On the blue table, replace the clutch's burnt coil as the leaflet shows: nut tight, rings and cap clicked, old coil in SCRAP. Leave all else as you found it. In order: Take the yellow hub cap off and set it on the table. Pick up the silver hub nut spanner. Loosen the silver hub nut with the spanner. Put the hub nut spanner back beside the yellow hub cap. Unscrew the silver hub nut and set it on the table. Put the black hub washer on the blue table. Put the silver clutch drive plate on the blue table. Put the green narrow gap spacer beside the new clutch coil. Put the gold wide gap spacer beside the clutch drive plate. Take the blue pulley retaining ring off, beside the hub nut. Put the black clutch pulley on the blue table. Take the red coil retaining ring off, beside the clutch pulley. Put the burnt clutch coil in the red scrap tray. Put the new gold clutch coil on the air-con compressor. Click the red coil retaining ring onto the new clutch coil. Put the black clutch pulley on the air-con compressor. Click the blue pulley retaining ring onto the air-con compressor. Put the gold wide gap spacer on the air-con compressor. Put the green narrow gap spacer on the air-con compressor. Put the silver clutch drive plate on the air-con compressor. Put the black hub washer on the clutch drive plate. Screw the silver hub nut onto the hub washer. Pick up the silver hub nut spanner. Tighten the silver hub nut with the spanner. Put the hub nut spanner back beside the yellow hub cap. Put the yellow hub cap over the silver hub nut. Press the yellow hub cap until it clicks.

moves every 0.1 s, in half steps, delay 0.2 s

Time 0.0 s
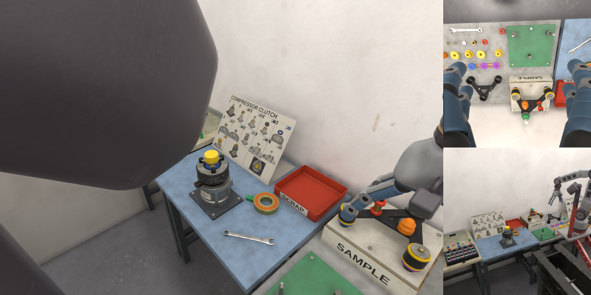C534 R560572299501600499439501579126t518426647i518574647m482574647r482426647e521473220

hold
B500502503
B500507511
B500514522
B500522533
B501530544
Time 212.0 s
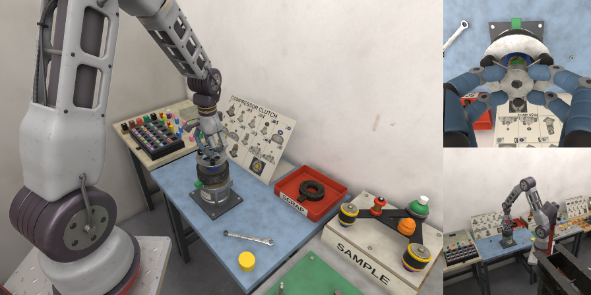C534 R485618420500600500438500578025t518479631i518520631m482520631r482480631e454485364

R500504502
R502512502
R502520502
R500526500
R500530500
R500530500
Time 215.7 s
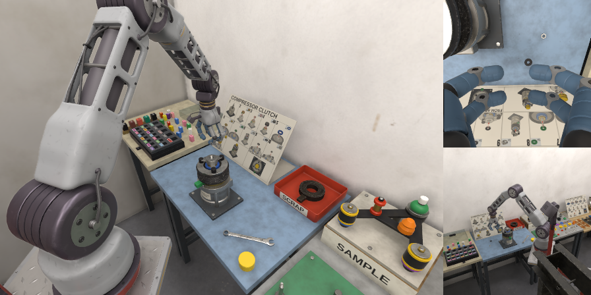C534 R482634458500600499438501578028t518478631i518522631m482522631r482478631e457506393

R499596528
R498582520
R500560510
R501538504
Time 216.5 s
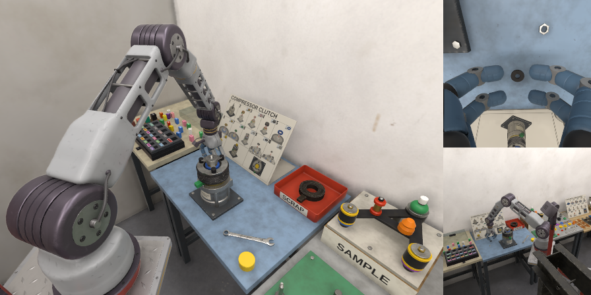C534 R481665467500600500438500578028t518478631i518522631m482522631r482478631e461529409

R500510500
R500522500
R500538500
R500544500
R500544500
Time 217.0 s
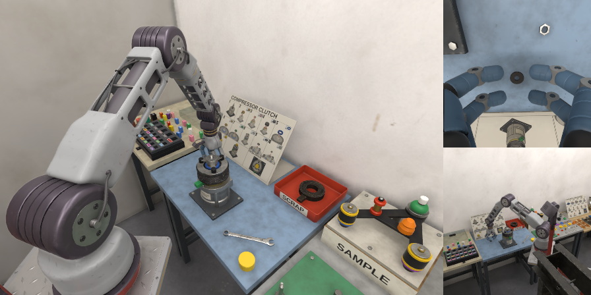C534 R481667468500600500438500578028t518478631i518522631m482522631r482478631e461531410

R500534502
R500526500
R500518500
hold
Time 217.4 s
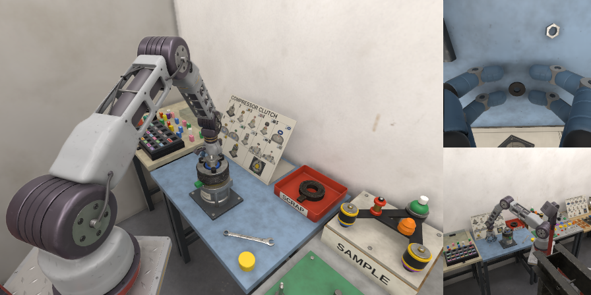C534 R481676468500600500438500578028t518478631i518522631m482522631r482478631e462537413

hold
Rt500503500i500498500m500498500r500501500
Rt500506500i500495500m500495500r500505500
R500502498i500492500m500492500r500508500
R500502498i500495500m500495500r500509500
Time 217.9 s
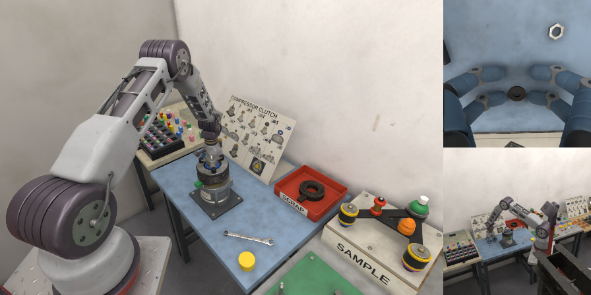C534 R481678468500600500438500578027t518478630i518522630m482521630r482478630e462539413

Rt500502500i500495500m500500501r500499500
Rt500502500i500496500r500499500
Rt500503500
Rt500503500
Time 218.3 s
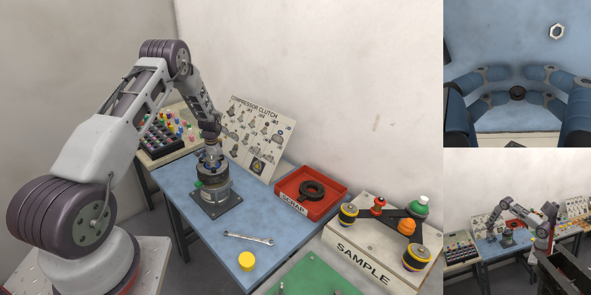C534 R481678467500600500438500578014t518484630i518515630m482518631r482483631e462538413

Rt500499500m500498500r500501500
Rt500500499i500496498m500495498r500504498
Rt500501499m500494498r500506498
R500494498t500502499i500496498
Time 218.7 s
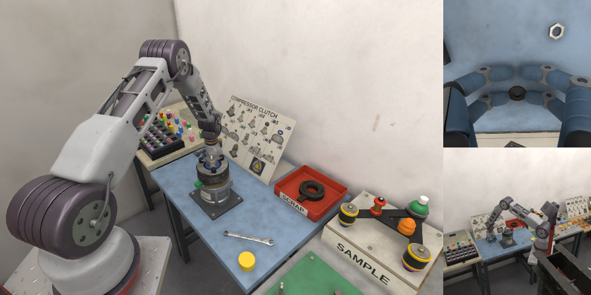C534 R481678468500600500438500578009t518486630i518512630m482517631r482482630e462539413

R500482498i500498499m500494498r500505498
R500474500m500494497r500506497
R500482500t500501499i500498499m500493496r500507497
Rm500492496
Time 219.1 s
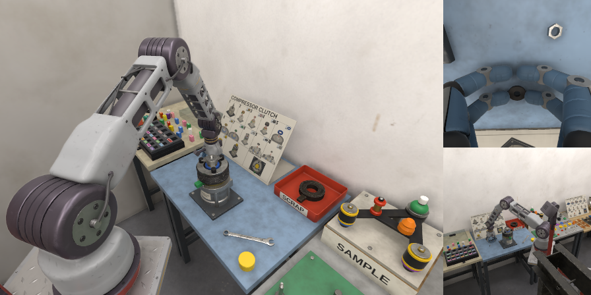C534 R481675467500600500438500578004t518487629i518508628m482517631r482482631e462537413

Rt500502499i500497498m500491495r500508496
hold
Rr500509496
R500494500
R500478500m500491496
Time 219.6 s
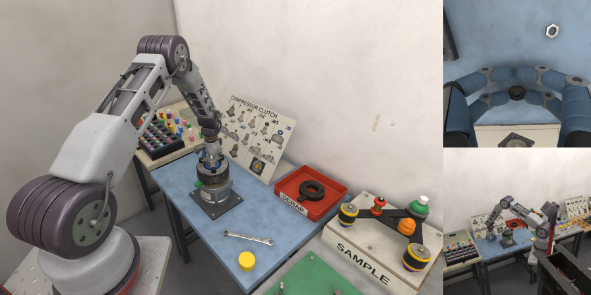C534 R481674467500600500438500578000t518489628i518505627m482517631r482482631e462536412

R500456498
R499428496
R500406488
R502394478
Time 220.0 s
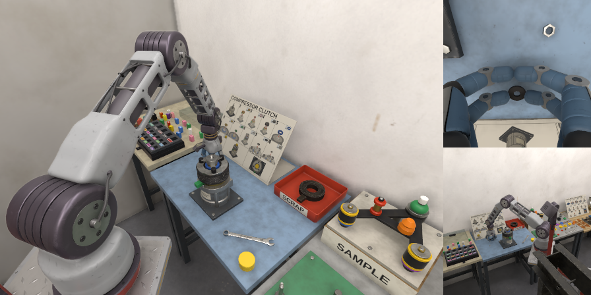C534 R481669467500600500438500578000t518489628i518505627m482517631r482482631e461532411

R502392468
R502392460
R503396454
R504400448
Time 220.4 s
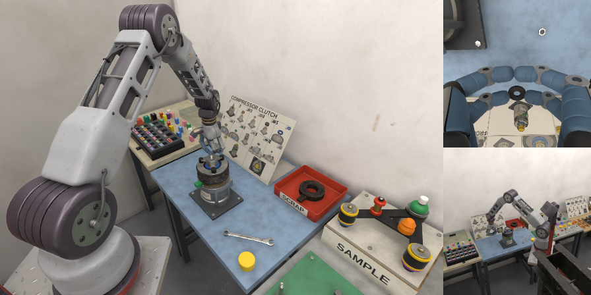C534 R481648463500600500438500578000t518490628i518505627m482517631r482482631e459516401

R502408437
R502426419
R500450404
R498476394
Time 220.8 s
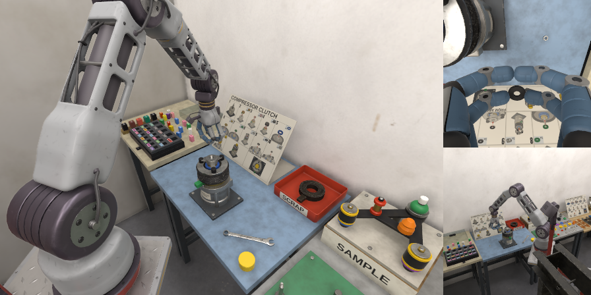C534 R482627452500600501438500578000t518490628i518505626m482517631r482482631e456500386

R498496394
R498506404
R499508422
R499506445
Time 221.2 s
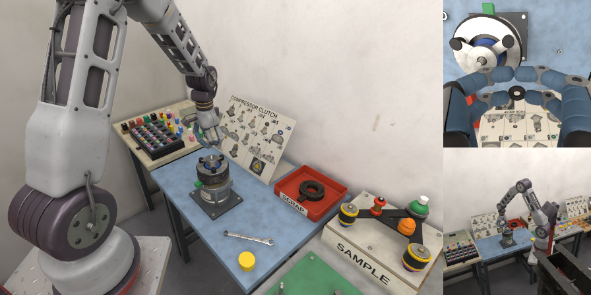C534 R482620431500600500438499578000t518490628i518505627m482517631r482482631e453489371

R499504463
hold
hold
R500500500
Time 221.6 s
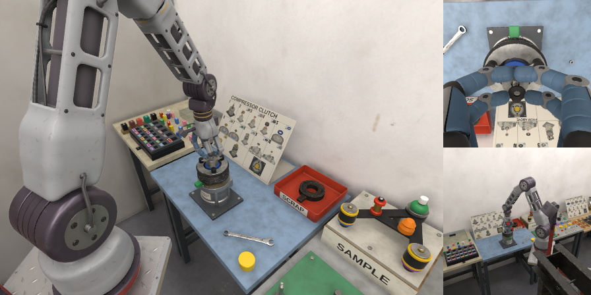C534 R482622418500600500438500578000t518490628i518505627m482517631r482482631e453485365

hold
R500502500
R500506502
R499510504
R500518502
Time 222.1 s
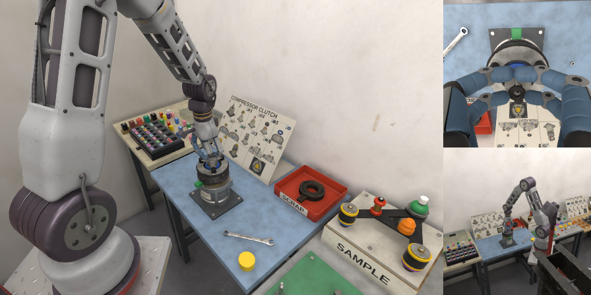C534 R482622417500600500438500578000t518490628i518505627m482517631r482482631e453485364

R500522502
R500518500500502500500
R500510500
hold
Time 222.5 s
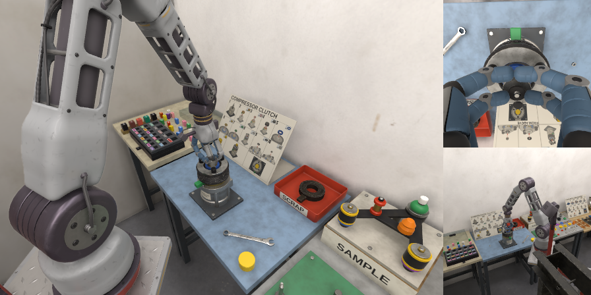C534 R481625418500600500438500578000t518490628i518505627m482517631r482482631e454487367

R500502500
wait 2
Rt500499500i500501500m500492496r500508496
R500500500t500496501i500506502m500496497r500504498
Rt500491502i500513504m500502499r500499500
Rt500490502i500516504m500505500r500496500
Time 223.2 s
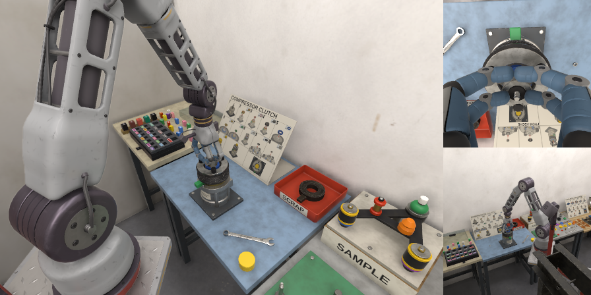C534 R482626418500600500438500579000t518489628i518505627m482517631r482482630e455487368

Rm500506500r500495500
R500498500m500504501
R500492500
R500482500t500504500i500498500m500498500r500502500
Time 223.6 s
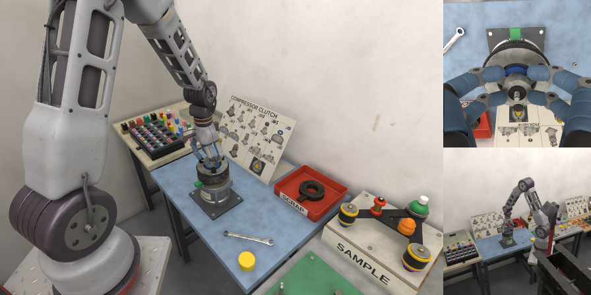C534 R482626418500600500438500579025t518479630i518520631m482522630r482479630e455487368

R499468504i500496500m500495500r500505500
R495462513t500501500i500499500m500498500r500502500
R491468537t500501499i500497498m500497498r500502499
R486480560t500499500i500498500m500499500r500501500
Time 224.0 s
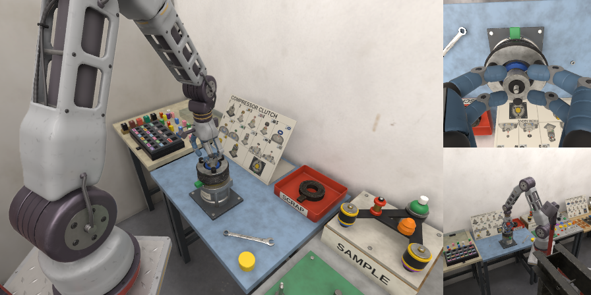C534 R481621418500600500438500579021t518482630i518519631m482520631r482480630e453485365

R479494586t500499500i500499500m500499500
R474504601t500501500i500496499m500496499r500504499
R473522607t500501500i500500501m500499500r500501500
R472538601i500498500m500499500r500501500
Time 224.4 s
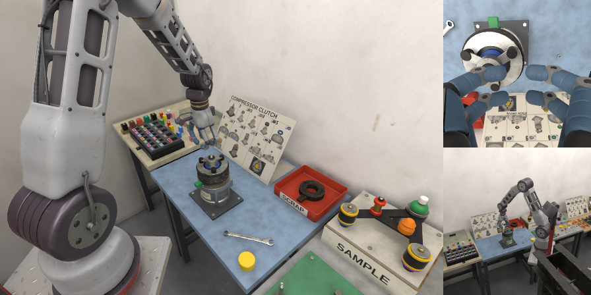C534 R478618433500600500438500579020t518481630i518518630m482518630r482482630e451487369

R474560591t500501501i500501501m500501501r500499501
R477576577i500501500
R479592565
R479600555
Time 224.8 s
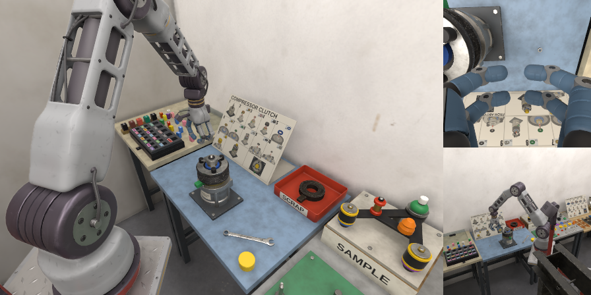C534 R472628453500600499438501579018t518482631i518516630m482517630r482483630e451497385

R483602548
R483600544
R487592534
R491580525
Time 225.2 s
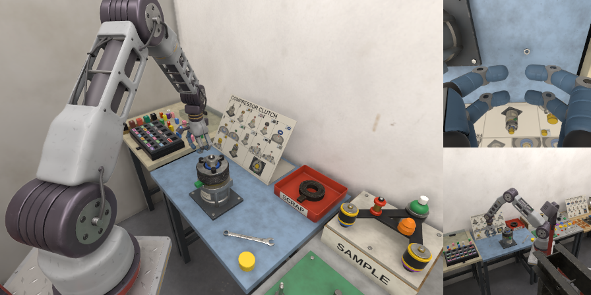C534 R468648464500600499439500579018t518483631i518517631m482517631r482482631e452513401

R495558513
R497538507
R500518500
hold
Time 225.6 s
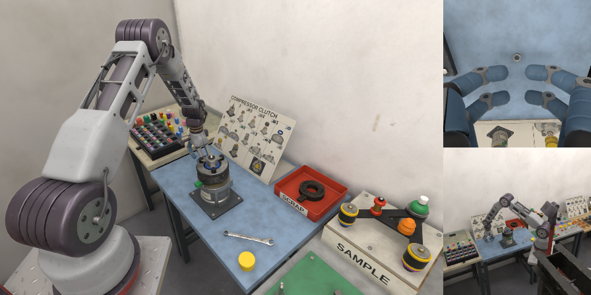C534 R466664469500600500438500579018t518483631i518517631m482517631r482482631e452526410

R500500500
hold
R500502500
R502510500
R502520500
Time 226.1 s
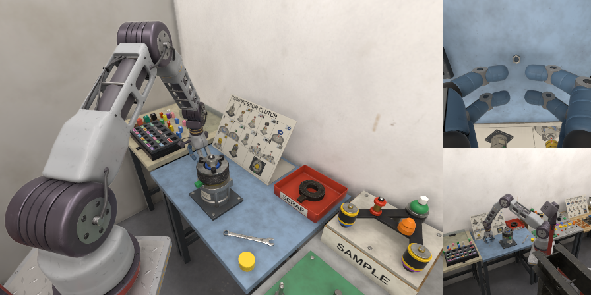C534 R466665469500600500438500579018t518483631i518517631m482517631r482482631e452528411

R502534502
R502544502
R502544502
R500536500
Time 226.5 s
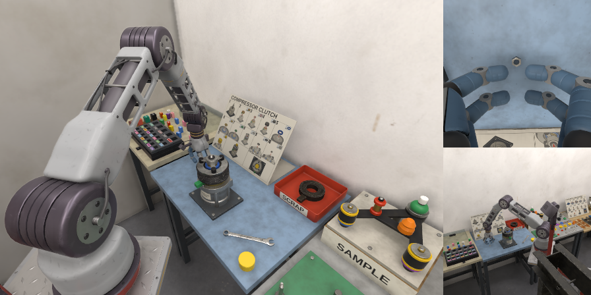C534 R466670469500600500438500579018t518483631i518517631m482517631r482482631e453531412

R500526500
R500518500
R500508500
hold
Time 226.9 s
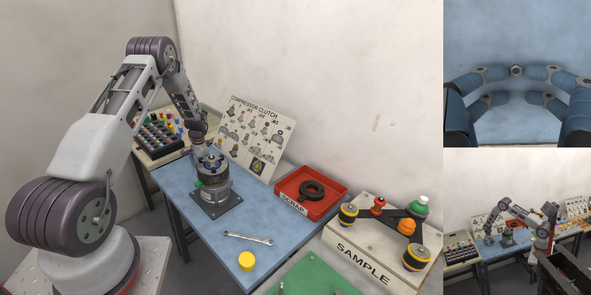C534 R466678469500600500438500579018t518483631i518517631m482517631r482482631e453537415

hold
R500504500t500503500i500497500m500497500r500503500
R502504498t500505500i500495500m500495500r500505500
hold
R500504498t500503500i500495500m500495500r500504500
Rt500498500i500501500m500495500r500504500
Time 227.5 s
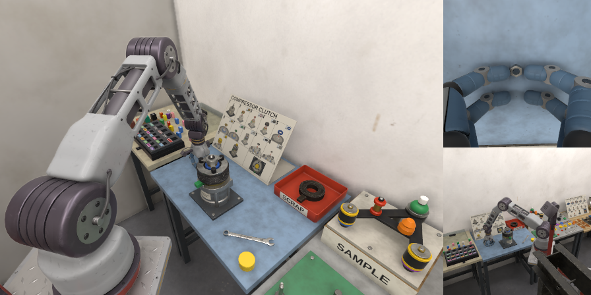C534 R467678469500600500438500579013t518486630i518515630m482515630r482485630e454537415

Ri500501500r500504500
Rm500496500r500504500
Rm500496501r500504501
Rm500496501r500504501
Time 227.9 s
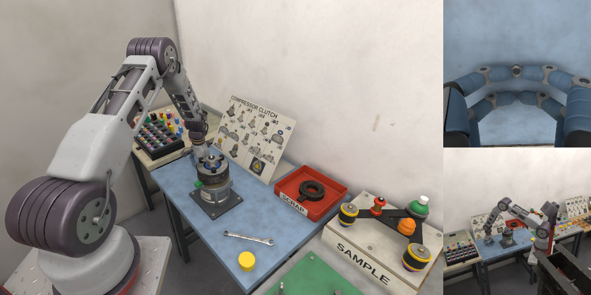C534 R467678469500600500438500579011t518486630i518514630m482509630r482490630e454537415

Rt500500501m500499501r500502501
Rt500504499i500496498m500497498r500503498
Rt500507497i500491496m500493495r500507495
Rt500508497i500489495m500490494r500510494
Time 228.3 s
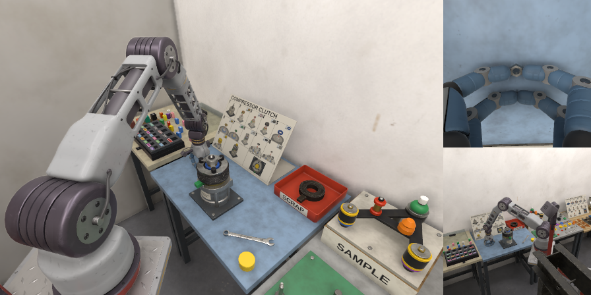C534 R467678469500600500438500579012t518486630i518514630m482506631r482493630e454537415

Rr500509495
hold
R500502500
R500500500
R500498500
R500494500
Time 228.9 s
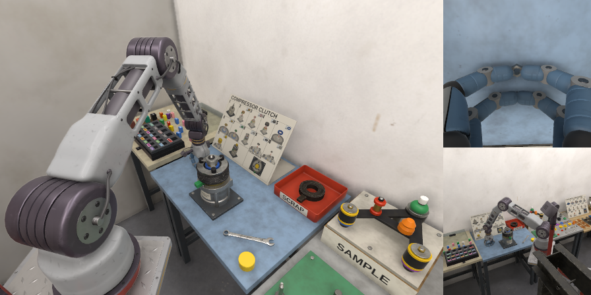C534 R467678469500600500438500579007t518488630i518512630m482505630r482494629e454537415

R500488500
R500480500
R500466500
R500450498500496500500t500507496i500489494m500490494r500510494
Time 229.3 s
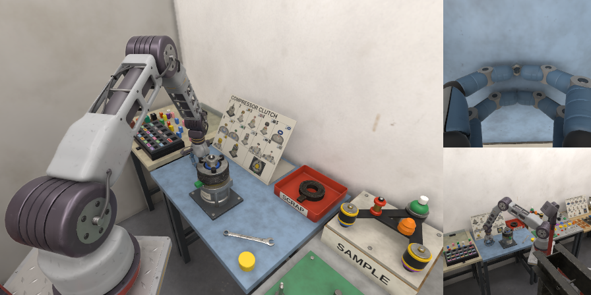C534 R467676469500600500438500579007t518489630i518512630m482505630r482494629e454536415

R501430494500480500500
R502414488500462500500
R508402479500446500500
R512400468500434500500
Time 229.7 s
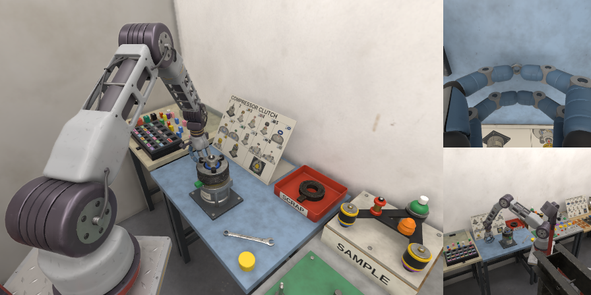C534 R467664468500600500431500573007t518489630i518512630m482505630r482494629e453528411

R517402456498426500500
R518404450498420500500
R518406449500416500500
R519408445500414500500
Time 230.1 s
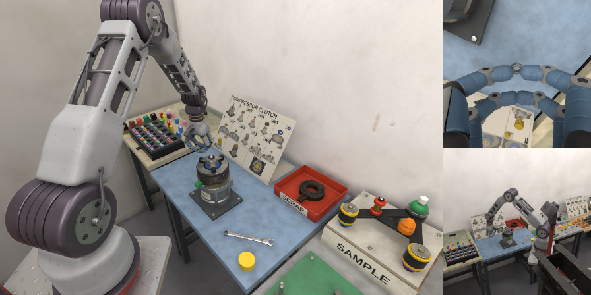C534 R470643461500600500405500532007t518489630i518512630m482505630r482494629e452512400

R521420433500414500500
R526434421500416500500
R527454412498422498500
R528474408498428498500
